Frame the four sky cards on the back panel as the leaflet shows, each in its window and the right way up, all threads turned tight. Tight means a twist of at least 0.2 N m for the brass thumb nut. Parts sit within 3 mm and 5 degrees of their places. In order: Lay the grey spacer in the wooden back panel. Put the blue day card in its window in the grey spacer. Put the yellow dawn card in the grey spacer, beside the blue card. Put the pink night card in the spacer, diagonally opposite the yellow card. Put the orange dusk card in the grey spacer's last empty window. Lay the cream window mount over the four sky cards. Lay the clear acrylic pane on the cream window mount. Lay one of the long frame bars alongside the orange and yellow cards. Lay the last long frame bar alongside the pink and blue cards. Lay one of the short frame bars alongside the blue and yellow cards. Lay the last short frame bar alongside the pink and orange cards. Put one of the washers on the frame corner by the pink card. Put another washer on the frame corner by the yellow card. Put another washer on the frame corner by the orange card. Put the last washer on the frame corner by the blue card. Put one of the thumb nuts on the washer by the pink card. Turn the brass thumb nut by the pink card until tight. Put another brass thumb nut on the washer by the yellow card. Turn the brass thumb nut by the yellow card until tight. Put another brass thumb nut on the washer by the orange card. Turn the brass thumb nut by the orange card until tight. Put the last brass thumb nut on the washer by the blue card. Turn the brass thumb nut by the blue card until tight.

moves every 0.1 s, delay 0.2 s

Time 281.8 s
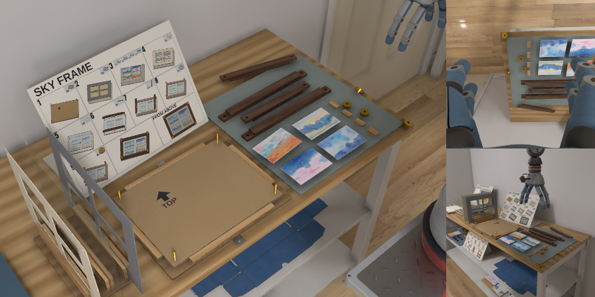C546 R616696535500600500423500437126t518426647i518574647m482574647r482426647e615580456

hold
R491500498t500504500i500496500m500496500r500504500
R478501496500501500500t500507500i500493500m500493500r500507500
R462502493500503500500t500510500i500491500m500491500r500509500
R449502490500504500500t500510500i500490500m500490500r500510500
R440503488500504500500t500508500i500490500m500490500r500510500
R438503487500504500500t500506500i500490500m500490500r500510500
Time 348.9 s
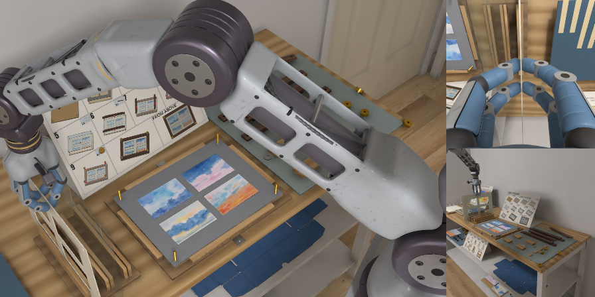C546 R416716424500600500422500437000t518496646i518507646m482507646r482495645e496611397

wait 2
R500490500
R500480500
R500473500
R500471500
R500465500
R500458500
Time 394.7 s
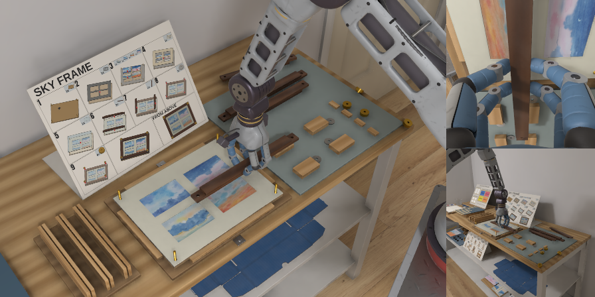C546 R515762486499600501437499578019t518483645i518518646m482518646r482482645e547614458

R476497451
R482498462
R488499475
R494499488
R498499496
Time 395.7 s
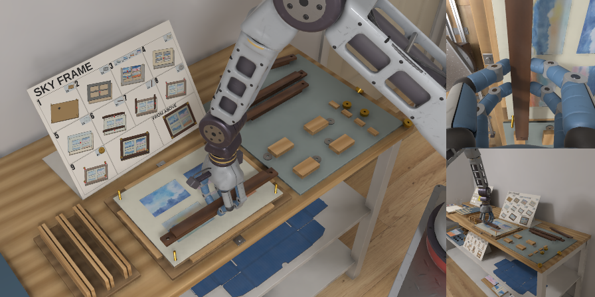C546 R501760457499600500437499578019t518483645i518518646m482518646r482482645e537611439

R506505491
R503506495
R501505498
R500503500
R500501500
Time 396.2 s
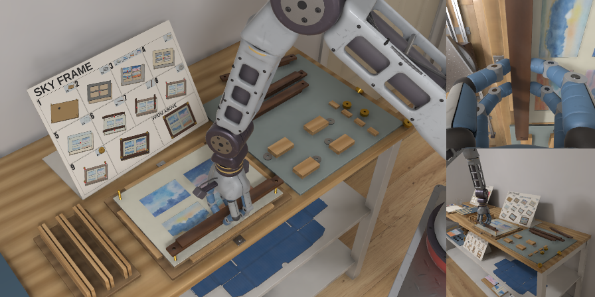C546 R505763452499600500436499577019t518483645i518518646m482518646r482482645e535612437

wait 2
R500500500
R500502500
R500504500
R500505500
R500505500
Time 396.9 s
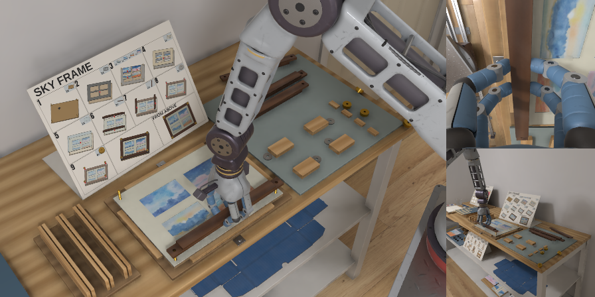C546 R505764452499600500436499577019t518483645i518518646m482518646r482482645e535613438

R500505500
R500506500
R501506499
R501505499
R501505499
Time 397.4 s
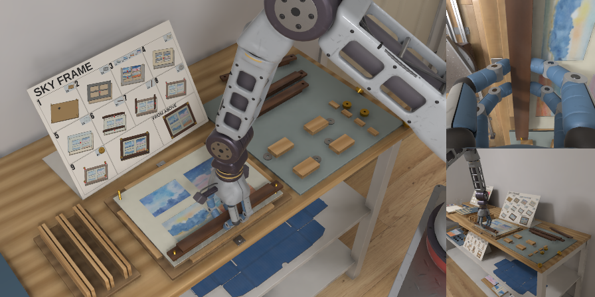C546 R505767452499600500436499577019t518483645i518518646m482518646r482482645e533615438

R500505500
R500505500
R500505500
hold
R500501500
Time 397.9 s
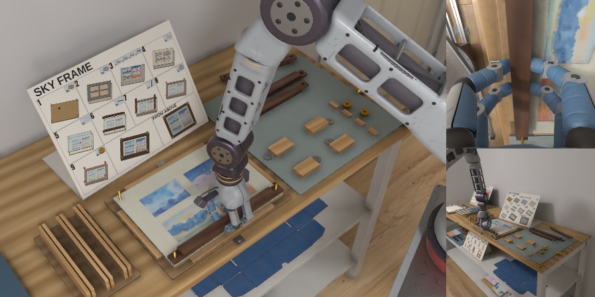C546 R505770452499600500436499577019t518483645i518518646m482518646r482482645e532617439

R500500500m500459474r500540476
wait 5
Rt500515494i500477490m500477490r500522491
Rt500501500i500499500m500499500r500501500
Rt500499500i500501500m500501500r500499500
hold
Rt500500499
Rt500500499i500500499m500500499r500500499
Rt500498500i500502500m500502500r500498500
Rt500497500r500498500
R500494500t500498500
R500482500i500502500m500502500r500498500
